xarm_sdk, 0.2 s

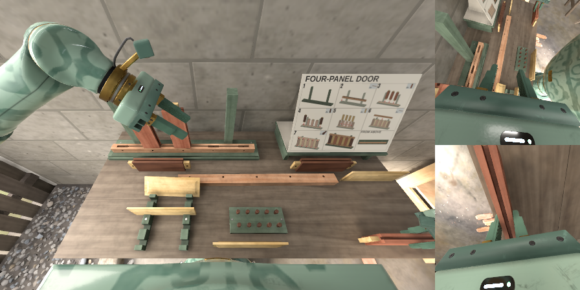R 203 -598 61, -1 0 -100, 100 0 -1, 24. L 394 80 359, 1 -71 -71, -100 0 -1, 43. Base. Head 0 51. Camera 145 -1 599, 62 0 -78, 0 -100 0
right.set_servo_cartesian([203.1, -597.7, 61.1, -179.7, -0.2, 89.8])
right.set_gripper_position(184)
left.set_servo_cartesian([393.9, 79.6, 358.5, -179.2, -44.8, -90.7])
left.set_gripper_position(331)
base.move(0.0, 0.0, 0.0)
head.move(-0.1, 51.5)

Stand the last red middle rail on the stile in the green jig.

right.set_servo_cartesian([203.4, -596.8, 100.7, -179.7, -0.2, 89.8])
right.set_gripper_position(0)
left.set_servo_cartesian([393.6, 80.2, 358.8, -179.1, -44.9, -90.7])
base.move(0.0, -0.1, 0.0)
head.move(-0.2, 51.3)
